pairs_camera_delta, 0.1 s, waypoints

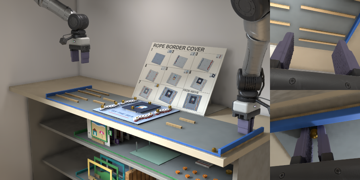R 376 134 1153, 0 97 23, -71 16 -68, 12. L -257 -141 1582, 1 97 23, -70 -16 69, 67. Base. Camera 415, 0 -97 -22

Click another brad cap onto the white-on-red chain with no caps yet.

R: position x=-2 y=-21 z=-4 grip=-12 | L: position x=+0 y=+1 z=-1 rotation rx=+0.2 ry=-0.1 rz=+0.4 | base forward=+0 left=+0 turn_left=+0.0
